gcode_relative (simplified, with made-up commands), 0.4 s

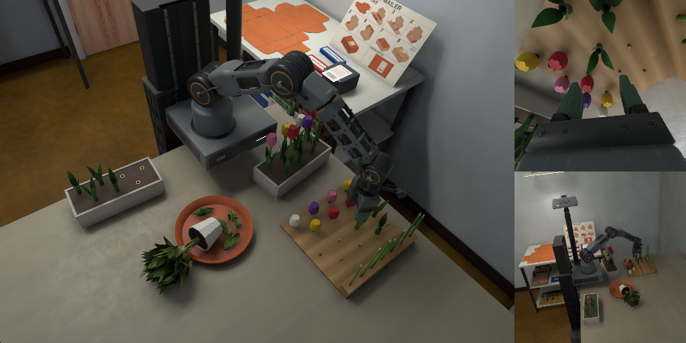R 590 190 131, -1 0 -100, 87 -49 0, 57. Base. Camera 894 -476 1058, -49 41 -77, 59 81 5

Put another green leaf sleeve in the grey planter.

G91 G1 X8.6 Y8.6 Z-1.5 A-0.2 B0.2 C0.5 S57.5
